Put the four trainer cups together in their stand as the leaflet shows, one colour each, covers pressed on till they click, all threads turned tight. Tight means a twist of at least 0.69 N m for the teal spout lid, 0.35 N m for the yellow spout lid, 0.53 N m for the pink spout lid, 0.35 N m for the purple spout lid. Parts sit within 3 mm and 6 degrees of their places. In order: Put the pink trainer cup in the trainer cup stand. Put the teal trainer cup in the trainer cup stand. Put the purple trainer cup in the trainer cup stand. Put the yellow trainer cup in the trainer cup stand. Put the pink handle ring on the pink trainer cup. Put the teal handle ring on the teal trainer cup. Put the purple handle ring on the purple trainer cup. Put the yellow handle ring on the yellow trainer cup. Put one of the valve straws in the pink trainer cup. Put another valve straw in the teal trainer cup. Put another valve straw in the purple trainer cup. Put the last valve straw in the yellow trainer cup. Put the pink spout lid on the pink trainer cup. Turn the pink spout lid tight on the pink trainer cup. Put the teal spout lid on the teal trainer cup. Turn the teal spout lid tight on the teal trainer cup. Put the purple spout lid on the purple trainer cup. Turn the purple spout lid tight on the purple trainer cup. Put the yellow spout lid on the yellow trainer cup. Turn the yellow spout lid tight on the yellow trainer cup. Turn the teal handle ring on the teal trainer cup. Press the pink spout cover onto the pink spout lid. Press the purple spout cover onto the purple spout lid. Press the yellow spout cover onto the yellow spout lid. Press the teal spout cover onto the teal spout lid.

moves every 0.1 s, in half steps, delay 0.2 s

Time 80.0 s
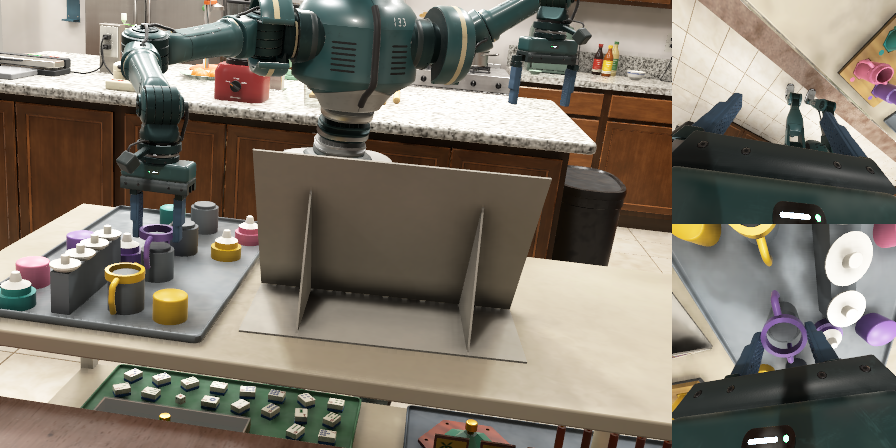C517 R438600553500600500401500514057e415535625 L610548643500600499404500471110e639484713

R525414518501494499500
R546434530501484499500
R565458542501474499500
R568478545500468497500
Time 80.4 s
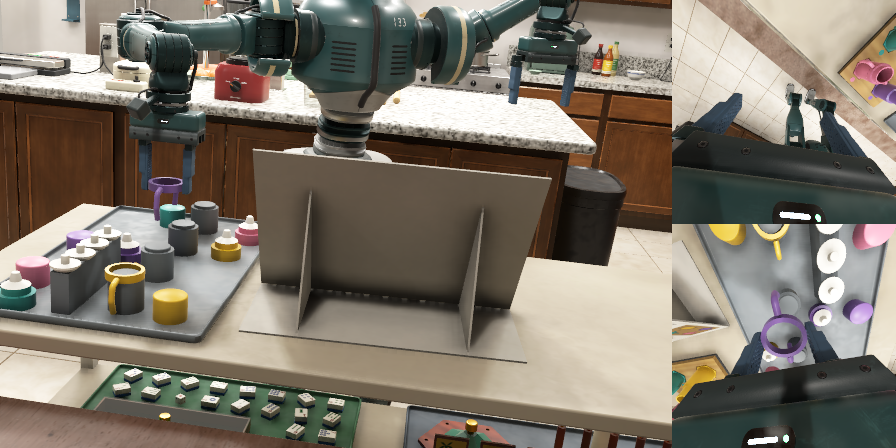C517 R444582557501600499400501508057e413529626 L610548644500600499404500471110e639484713

R561488541501464496500
R556492537503464494500
R556494537501466496500
R558494538503466497500
